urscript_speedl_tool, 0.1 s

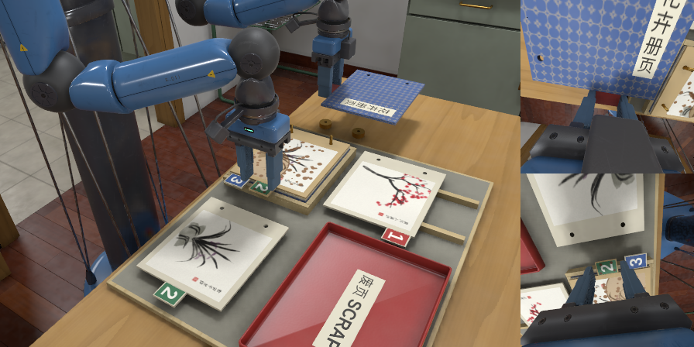R -17 492 651, 0 100 0, -84 1 54, 45. L 137 470 940, 0 100 0, -53 0 -85, 39. Base. Camera 558, -2 60 80, 100 4 0

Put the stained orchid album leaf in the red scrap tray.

speedl(in_tool([-0.001, 0.000, 0.054, 0.00, 0.00, 0.00]), a=5) # right
rq_move(132) # right
speedl(in_tool([0.000, 0.000, 0.000, 0.00, 0.00, 0.00]), a=5) # left
rq_move(175) # left
set_base([0.000, 0.000, 0.00])
